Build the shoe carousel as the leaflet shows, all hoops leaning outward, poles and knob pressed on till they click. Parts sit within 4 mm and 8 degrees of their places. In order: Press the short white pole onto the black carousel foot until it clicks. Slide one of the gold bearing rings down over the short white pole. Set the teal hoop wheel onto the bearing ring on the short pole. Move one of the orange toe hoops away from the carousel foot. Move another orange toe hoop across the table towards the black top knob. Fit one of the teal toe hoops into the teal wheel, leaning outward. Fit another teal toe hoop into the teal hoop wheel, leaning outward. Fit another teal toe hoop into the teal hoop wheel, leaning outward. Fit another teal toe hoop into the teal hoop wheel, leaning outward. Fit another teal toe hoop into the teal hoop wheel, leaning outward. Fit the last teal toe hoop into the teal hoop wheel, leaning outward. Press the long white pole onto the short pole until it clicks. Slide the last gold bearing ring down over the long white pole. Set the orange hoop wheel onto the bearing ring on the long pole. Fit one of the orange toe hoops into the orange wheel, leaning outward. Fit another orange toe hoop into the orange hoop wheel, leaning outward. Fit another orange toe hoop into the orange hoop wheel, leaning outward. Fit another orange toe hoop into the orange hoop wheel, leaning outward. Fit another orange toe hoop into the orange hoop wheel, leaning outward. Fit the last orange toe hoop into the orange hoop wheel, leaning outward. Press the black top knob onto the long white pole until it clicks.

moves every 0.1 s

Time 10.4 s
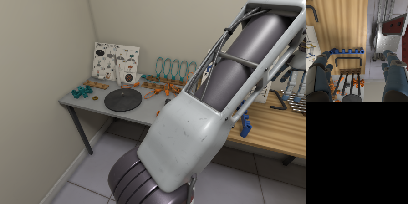C539 R629580371500600500468500405126t518426647i518574647m482574647r482426647e552498318 E428538

hold
B501500497
B505500490
B511500479
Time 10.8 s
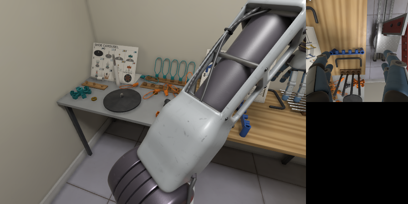C539 R629580371500600500468500405126t518426647i518574647m482574647r482426647e552498318 E428538

B518500467
B524501456
B529502447
B533503439
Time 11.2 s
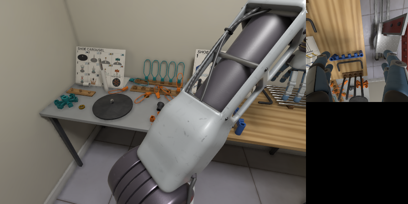C539 R629580371500600500468500405126t518426647i518574647m482574647r482426647e553498318 E428538

B537504431
B541507425
B544510420
B545513417
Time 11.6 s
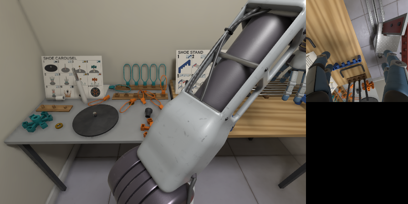C539 R629580371500600500468500405126t518426647i518574647m482574647r482426647e553498318 E428538

B545515415
B544518415
B543521417
B540522420
